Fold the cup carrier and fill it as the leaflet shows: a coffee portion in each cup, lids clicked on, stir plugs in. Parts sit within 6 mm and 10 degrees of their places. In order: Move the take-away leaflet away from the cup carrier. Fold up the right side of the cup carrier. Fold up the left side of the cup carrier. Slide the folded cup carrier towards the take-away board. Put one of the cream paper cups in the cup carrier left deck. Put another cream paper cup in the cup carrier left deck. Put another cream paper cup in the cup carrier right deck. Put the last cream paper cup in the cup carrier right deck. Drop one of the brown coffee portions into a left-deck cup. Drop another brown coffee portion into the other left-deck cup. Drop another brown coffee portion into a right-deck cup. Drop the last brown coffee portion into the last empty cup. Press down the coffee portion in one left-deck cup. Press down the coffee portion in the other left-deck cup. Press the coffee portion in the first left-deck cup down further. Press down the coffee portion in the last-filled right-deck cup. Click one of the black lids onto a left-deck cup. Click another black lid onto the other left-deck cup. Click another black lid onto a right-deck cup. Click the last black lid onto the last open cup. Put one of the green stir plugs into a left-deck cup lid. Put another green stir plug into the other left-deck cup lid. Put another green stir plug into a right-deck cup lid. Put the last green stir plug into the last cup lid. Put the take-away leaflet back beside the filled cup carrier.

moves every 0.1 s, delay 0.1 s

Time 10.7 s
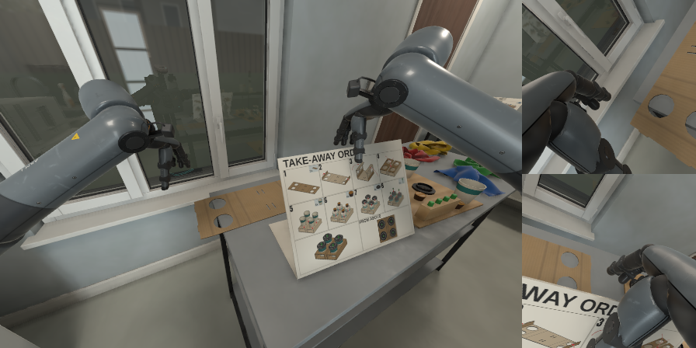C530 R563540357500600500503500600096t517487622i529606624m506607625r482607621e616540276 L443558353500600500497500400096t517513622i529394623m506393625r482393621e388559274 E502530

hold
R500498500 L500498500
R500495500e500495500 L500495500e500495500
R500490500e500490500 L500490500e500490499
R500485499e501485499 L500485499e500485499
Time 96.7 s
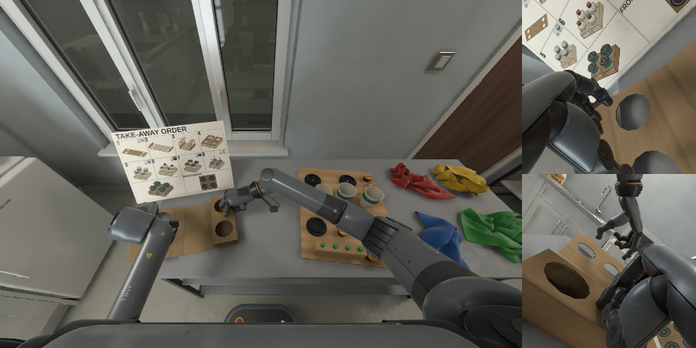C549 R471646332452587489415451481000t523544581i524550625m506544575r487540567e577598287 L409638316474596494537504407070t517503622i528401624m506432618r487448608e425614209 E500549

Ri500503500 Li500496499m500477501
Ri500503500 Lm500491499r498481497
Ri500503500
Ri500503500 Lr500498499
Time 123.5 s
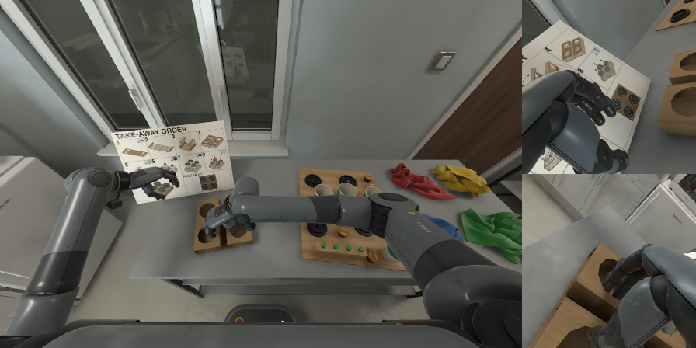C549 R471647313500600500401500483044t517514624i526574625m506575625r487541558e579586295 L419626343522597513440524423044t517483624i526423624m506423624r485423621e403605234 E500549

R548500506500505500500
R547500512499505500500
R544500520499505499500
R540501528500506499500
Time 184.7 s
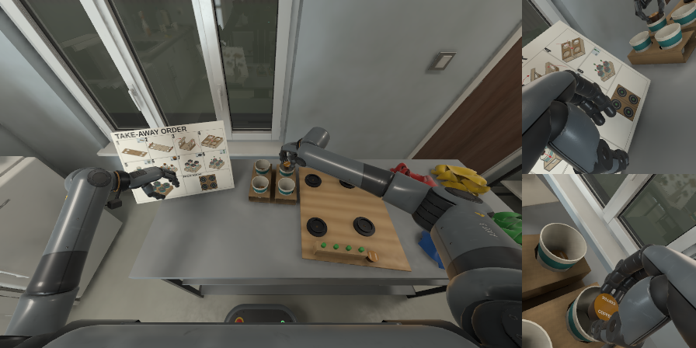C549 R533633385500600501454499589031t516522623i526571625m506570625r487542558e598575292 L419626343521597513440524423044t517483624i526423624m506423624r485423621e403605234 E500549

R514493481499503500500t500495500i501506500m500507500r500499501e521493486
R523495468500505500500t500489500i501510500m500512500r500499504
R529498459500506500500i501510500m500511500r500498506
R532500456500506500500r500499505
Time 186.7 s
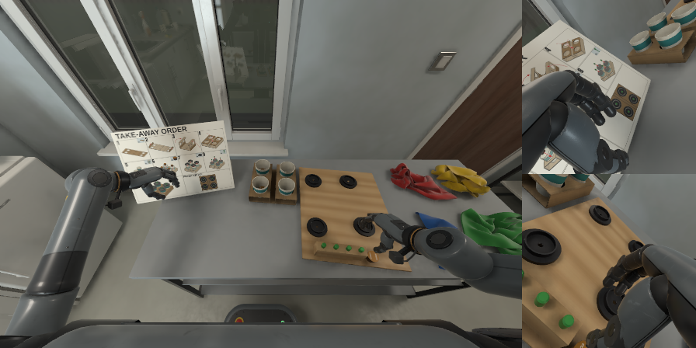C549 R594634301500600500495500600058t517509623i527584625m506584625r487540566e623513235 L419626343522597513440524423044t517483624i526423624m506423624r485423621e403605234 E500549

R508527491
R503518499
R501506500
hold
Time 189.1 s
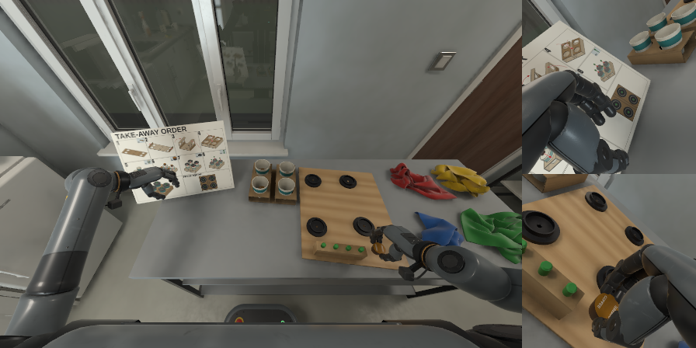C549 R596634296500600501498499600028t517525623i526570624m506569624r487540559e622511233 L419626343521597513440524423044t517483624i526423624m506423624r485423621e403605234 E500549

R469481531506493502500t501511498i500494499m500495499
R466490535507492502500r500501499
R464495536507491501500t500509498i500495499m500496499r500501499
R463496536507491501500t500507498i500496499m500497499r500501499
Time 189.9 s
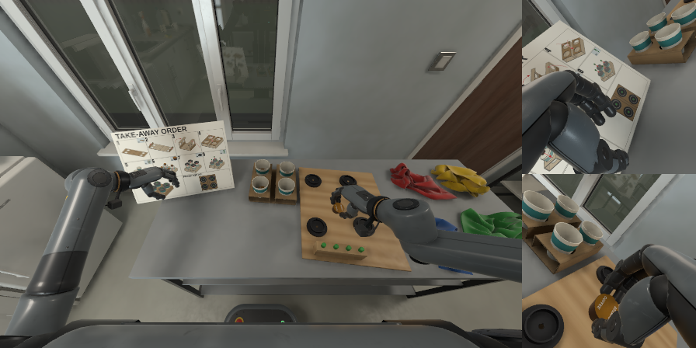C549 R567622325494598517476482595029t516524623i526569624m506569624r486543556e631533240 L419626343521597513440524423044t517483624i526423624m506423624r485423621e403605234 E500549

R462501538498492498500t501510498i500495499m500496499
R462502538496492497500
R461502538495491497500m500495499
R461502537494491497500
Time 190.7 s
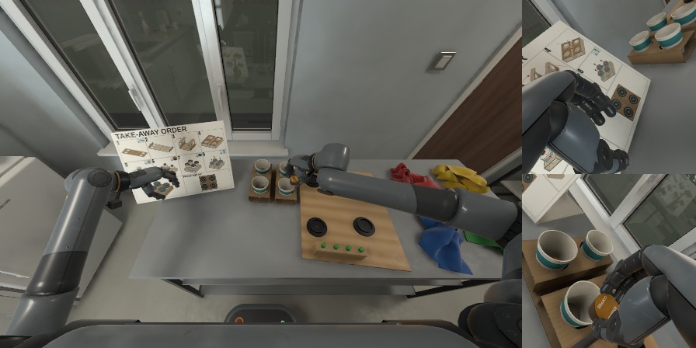C549 R534624357498600502451498587028t517524623i526570624m506569625r486543556e617565278 L419626343521597513440524423044t517483624i526423624m506423624r485423621e403605234 E500549

R497511504500500499500e494504506
hold
R501501499t501508499m500496499
R500500500
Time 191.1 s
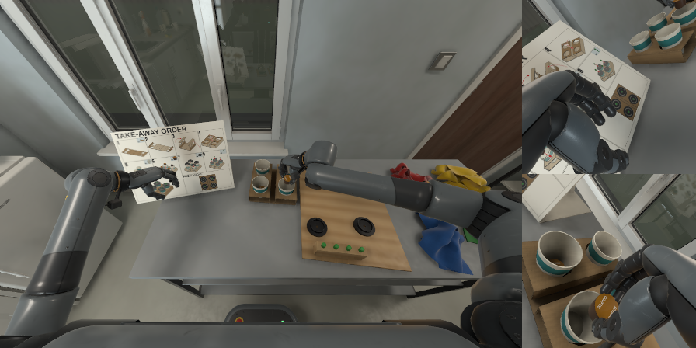C549 R531629361500600500449500586028t517524623i526570624m506569625r486543556e612567283 L419626343521597513440524423044t517483624i526423624m506423624r485423621e403605234 E500549

R499501500
R499505499i500496499
R499510498t501507498m500497499
R499511498t501506499i500497500r500500501
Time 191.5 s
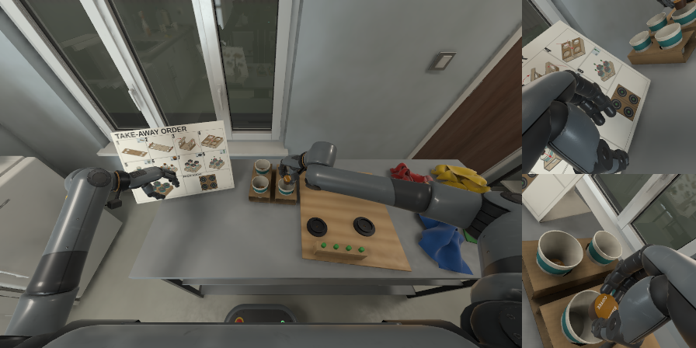C549 R530630361500600500449500586029t517524624i526569624m506569625r486543556e612567282 L419626343521597513440524423044t517483624i526423624m506423624r485423621e403605234 E500549

R500509499
R500505500t501508498i500496499
Ri500496499
Rt501507498
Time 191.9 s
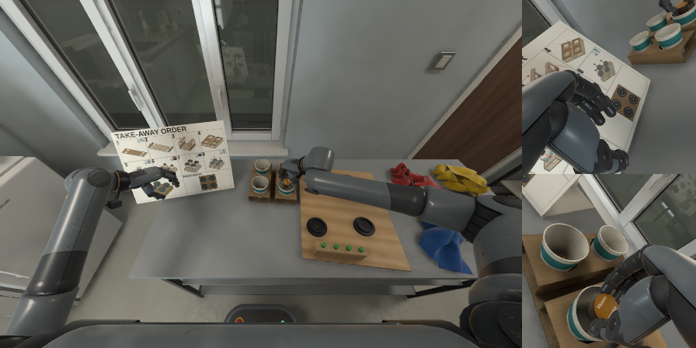C549 R530634360500600500449500586029t517524624i526570625m506569624r486543557e612570282 L419625343521597513440524423044t517483624i526423624m506423624r485423621e403605234 E500549

Rt501508498
Rt500507499
R500499500t500502500i500499500m500499500
Rt500499500i500501500m500501500
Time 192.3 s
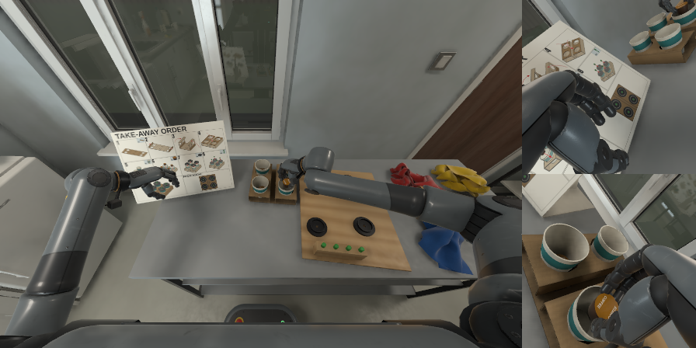C549 R530634360500600500449500586029t517524623i526570625m506569624r486543557e612570282 L419625343521597513440524423044t517483624i526423624m506423624r485423621e403605234 E500549

R500499500t500499500i500502500m500502500
R500497500t500498500i500502500m500502500
R499487500t500498500i500503500m500503500
R498477499499499499500t500495500i501505500m500506500r500499501
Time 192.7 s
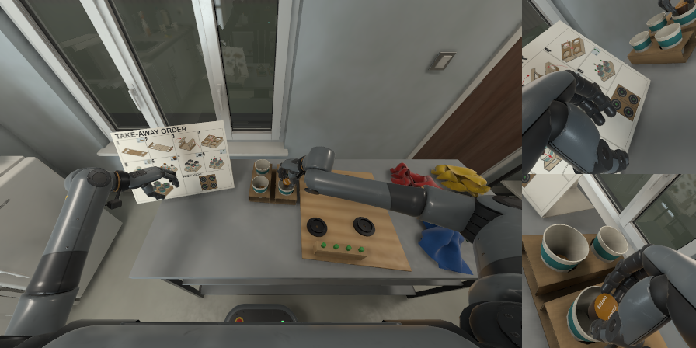C549 R530633360500600500449500586033t517522623i526572625m506571625r486543557e612569282 L419626343521597513440524423044t517483624i526423624m506423624r485423621e403605234 E500549

R495477496494499495500t500494500i501505500m500506500r500499505
R491483493490499491500r500499505
R488488492488499488500i500502500r500499506
R488492492487498488500r500499505
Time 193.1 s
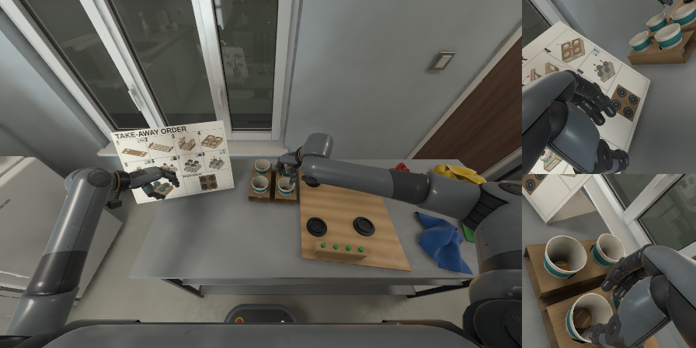C549 R528624358507599492448510585044t517516623i526577625m506577625r487541561e610564287 L419625343521597514440524423044t517483624i526423624m506423624r485423621e403605234 E500549

R488494491487498488500
R488494491488499488500
R488494491488499488500r500500501
R489494491488498488500
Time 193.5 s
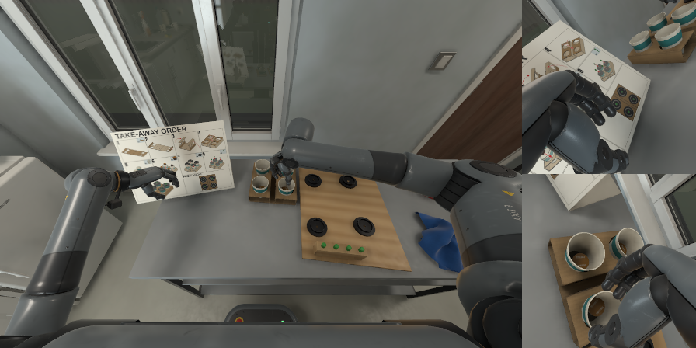C549 R523621354525593474451535580046t517516623i526578625m506578625r487540566e600560297 L419626343521597513440524423044t517483624i526423624m506423624r485423621e403605234 E500549

R489494492488498488500e471489518
R489495492488499489500
R491496493491499491500
R493497495494499493500
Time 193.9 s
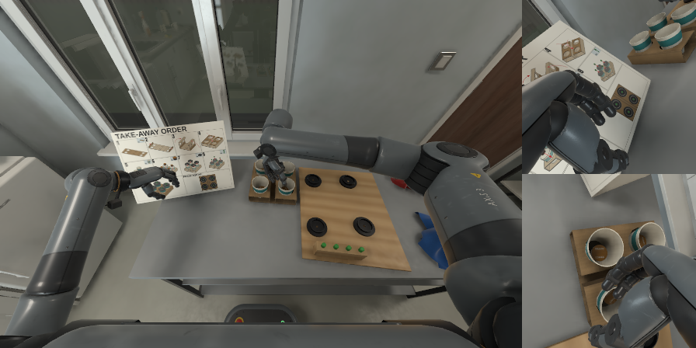C549 R519618349543580457458559569046t517515623i526578625m506578625r487540567e585556305 L419626343521597513440524423044t517483624i526423624m506423624r485423621e403605234 E500549

R497498497
R499499499499500499500
hold
hold
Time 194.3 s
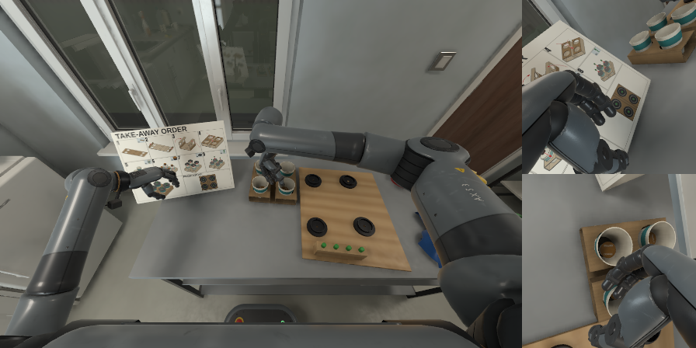C549 R518617348547576454461564566046t517515623i526578625m506578625r487540567e582556306 L419626343521597513440524423044t517483624i526423624m506423624r485423621e403605234 E500549

Rt508496500i501508500m500493500r500498495
Rt513495501i501509501m500494502
Rt513496500i501514499m500487496r500498495
Rt513498499i501514499m500487496r500499496
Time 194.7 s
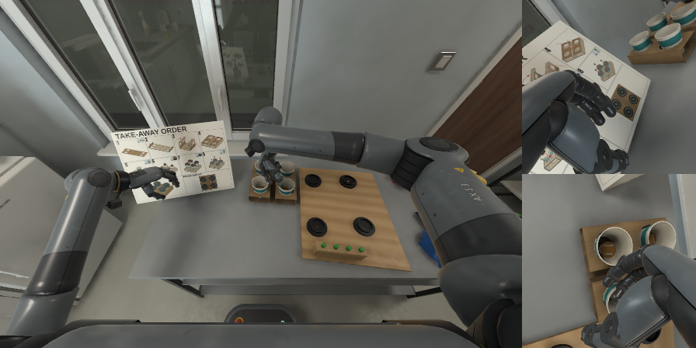C549 R517617348547576454461564566051t529511624i527588625m506570625r487538562e582556307 L419626343521597513440524423044t517483624i526423624m506423624r485423621e403605234 E500549

Rt513499498i501514498m500487495
Rt513500498i501513497m500488494
Rt513500497i501513496m500489493
Rt513500497i501513495m500489493
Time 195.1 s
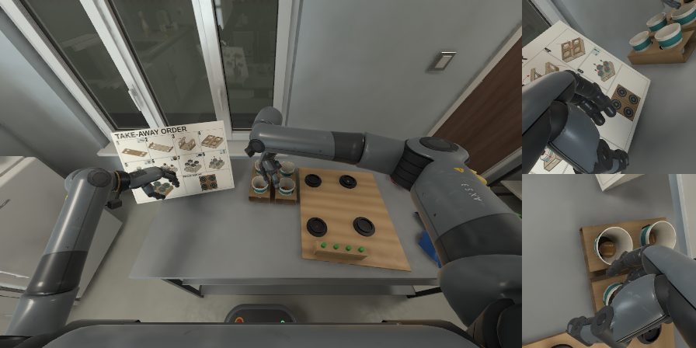C549 R517617348547576454461564566052t545510621i529606622m506553617r487538559e582556306 L419626343521597513440524423044t517483624i526423624m506423624r485423621e403605234 E500549

Rt513500497i501513495m500490493
Rt513501496i501513494m500490492
Rt513501495i501512493m500491491
Rt512502494i501511493m500492491
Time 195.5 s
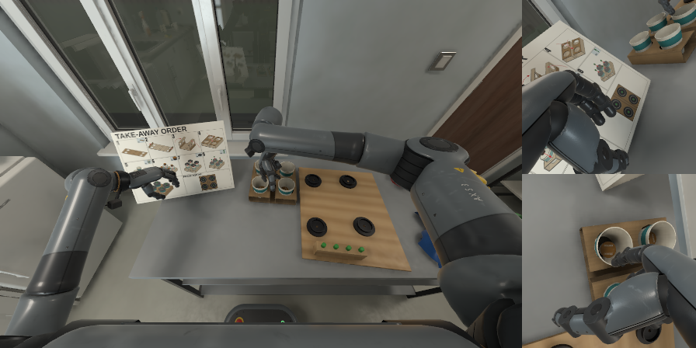C549 R517617348547576454461564566054t560511617i531621616m506541608r487538559e582556306 L419626343521597513440524423044t517483624i526423624m506423624r485423621e403605234 E500549

R500502501t512502494i501510493m500492491
R498509509t512502494i501509493m500493491
R495517516t512502493i501506494m500494490
R495524513t509502494i501505495m500494490
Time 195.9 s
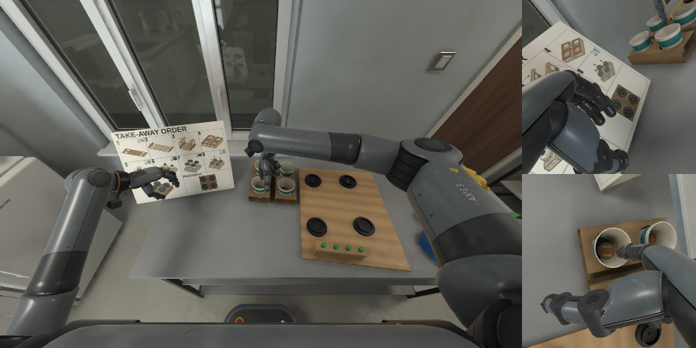C549 R517620350547576454461564566053t576513610i532634606m506532596r487538559e580557307 L419626343521597514440524423044t517483624i526423624m506423624r485423621e403605234 E500549

R497529507500500500500i501506494m500497492
R500530502i501507493m500499494
R501528500i501505494m500500495
R501521499m500501496
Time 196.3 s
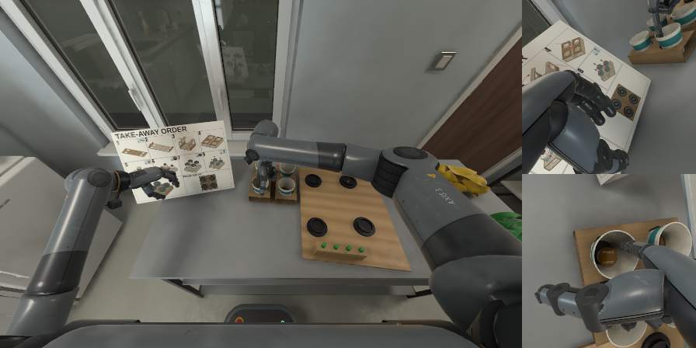C549 R516634353547575453461565565053t583515605i533642598m506528585r487538559e574564307 L419626343521597513440524423044t517483624i526423624m506423624r485423621e403605234 E500549

R500513499i500503496m500501496
R498508499m500501496
R496504499m500501496
R494501499i501504495m500501496
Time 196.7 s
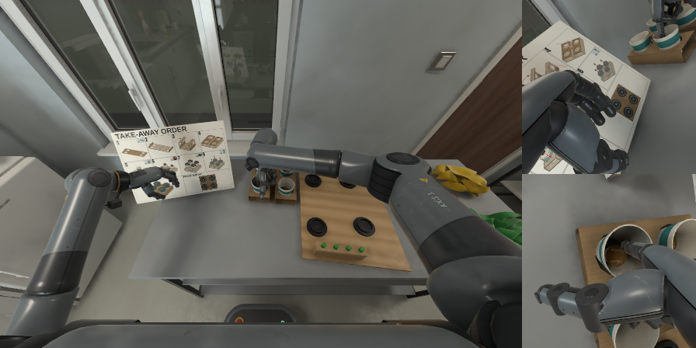C549 R515638353547575454461564566054t583515605i533643597m506529580r487538559e573566307 L419626343521597513440524423044t517483624i526423624m506423624r485423621e403605234 E500549

R494500499m500502496
R495495500i500504495m500502497
R497487500i500503495m500502497
R499475500i500503495m500502497e504486503
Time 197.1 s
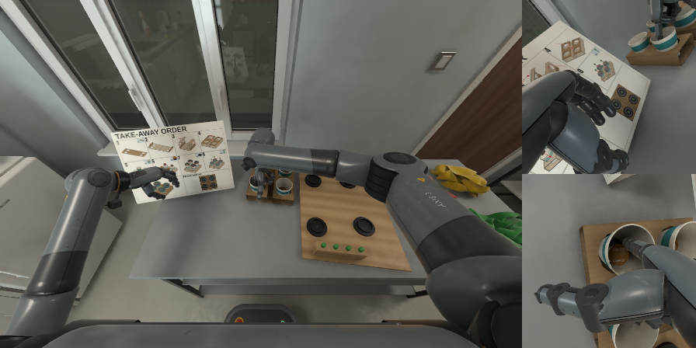C549 R513637352547575454461564566057t583515605i534646593m506531575r487538559e572566307 L419626343521597513440524423044t517483624i526423624m506423624r485423621e403605234 E500549

R501466501i500503495m500502497
R504464508i500502498m500502497
R507469517i500500499m500502497
R511481532i500499502m500502497
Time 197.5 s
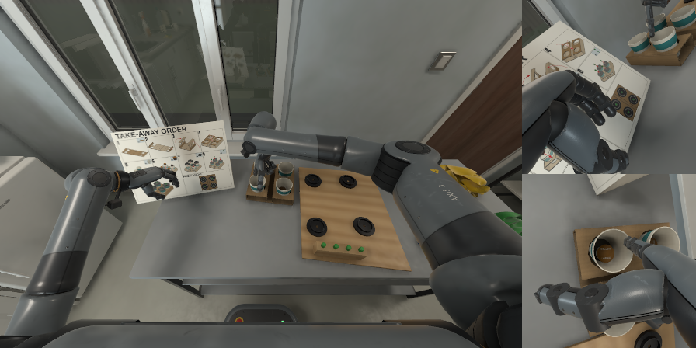C549 R514623355547576454461564566059t583515605i534647591m506534571r487538559e574559308 L419625343521597514440524423044t517483624i526423624m506423624r485423621e403605234 E500549

R513494541i499496505m500502497
R512500537m500503497
R509501527
R505501513i500499501m500503497
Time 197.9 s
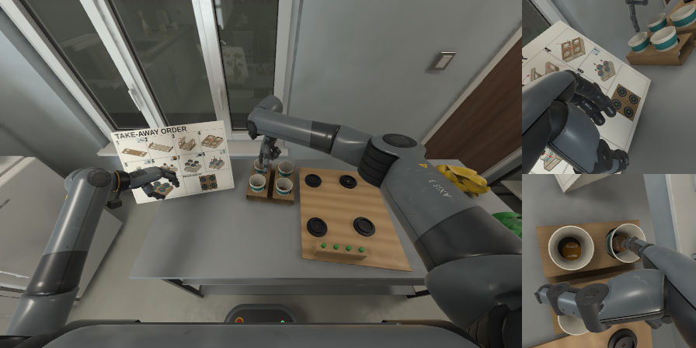C549 R519620370546575453461565565059t583515605i533643596m506537567r487538559e567556310 L419626343521597513440524423044t517483624i526423624m506423624r485423621e403605234 E500549

R502500503
Rm500502498
hold
hold
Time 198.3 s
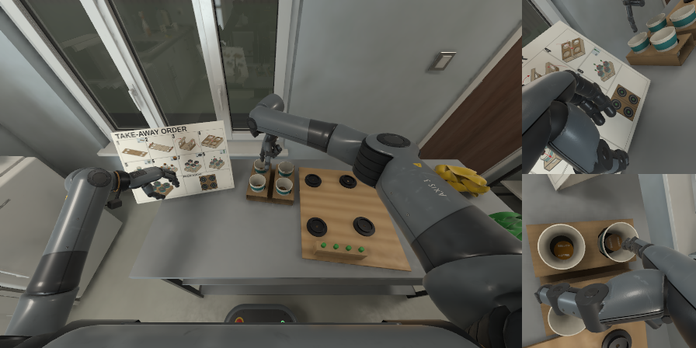C549 R520620372547575454461564566060t583515605i533643596m506540564r487538559e564556310 L419626343521597513440524423044t517483624i526423624m506423624r485423621e403605234 E500549

hold
R498509508
R497519515
R497527511
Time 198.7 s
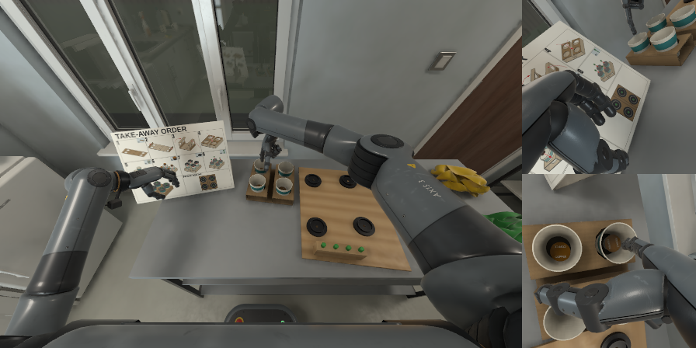C549 R519624376547575453461565566060t583515605i533643596m506540564r487538559e558558310 L419625343521597514440524423044t517483624i526423624m506423624r485423621e403605234 E500549

R499531504
R500530500
R501525499
R500516499
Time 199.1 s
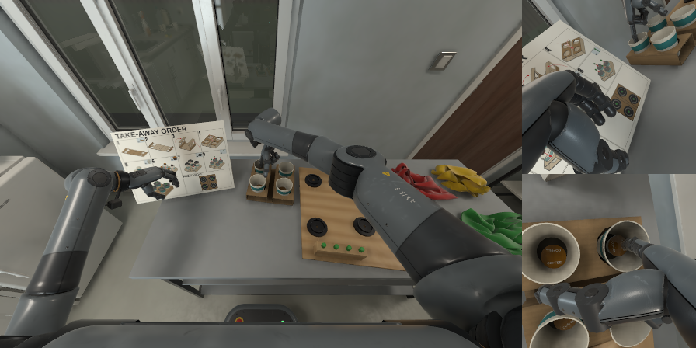C549 R519636376547575453461565565060t583515605i533643596m506540564r487538559e551564308 L419626343521597513440524423044t517483624i526423624m506423624r485423621e403605234 E500549

R500509499
R499504496
R499502493500500499500e512498501
R500496494
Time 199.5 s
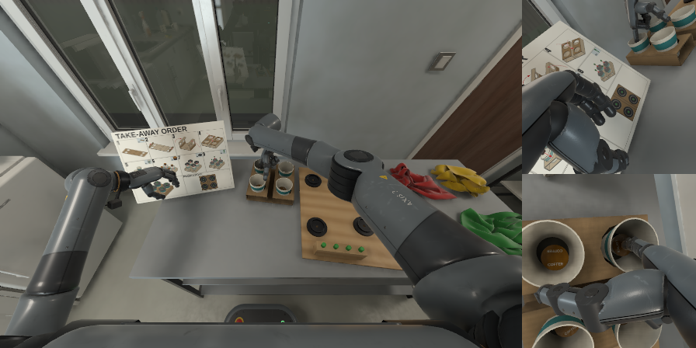C549 R519638376546576455461564566060t583515605i533643595m506540564r487538559e552565308 L419626343521597514440524423044t517483624i526423624m506423624r485423621e403605234 E500549

R501488496i500498502
R501473497i500499502
R501462496i500500501
R502463495i500500499
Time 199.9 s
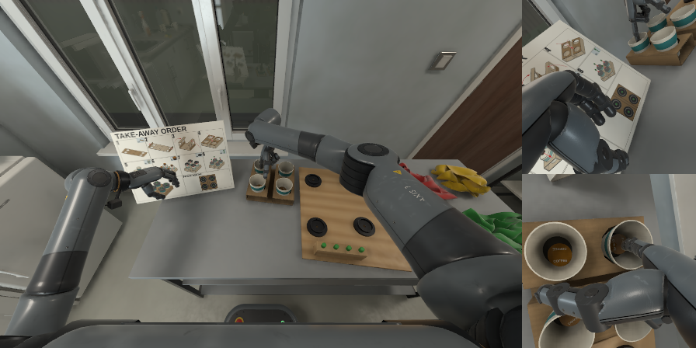C549 R519630374547576454461564566060t583515605i533643597m506540564r487538559e558562309 L419626343522597513440524423044t517483624i526423624m506423624r485423621e403605234 E500549

R502471496
R501484499i500503496
R500495500i501504495
hold
